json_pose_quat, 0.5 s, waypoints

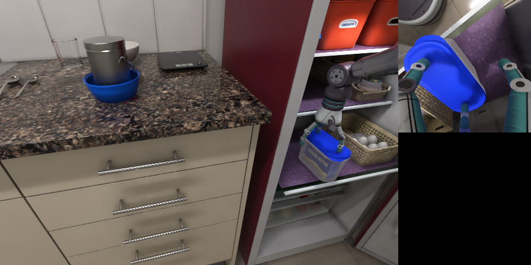R 530 115 725, 0 0 -100, 90 43 0, 114, tips 0 -64 123, 54 31 124, -55 32 123. Camera 45 652 1162, 80 -20 -56, -24 -97 0
{"arm": {"position": [0.530, 0.115, 0.725], "rotation": [0.000, -0.533, -0.846, 0.001], "gripper": 0.114, "thumb": [0.000, -0.064, 0.123], "index": [0.054, 0.031, 0.124], "middle": [-0.055, 0.032, 0.123]}}

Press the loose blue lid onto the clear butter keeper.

{"arm": {"position": [0.528, 0.113, 0.715], "rotation": [0.000, -0.536, -0.844, 0.002], "gripper": 0.112, "thumb": [0.000, -0.063, 0.124], "middle": [-0.054, 0.031, 0.123]}}
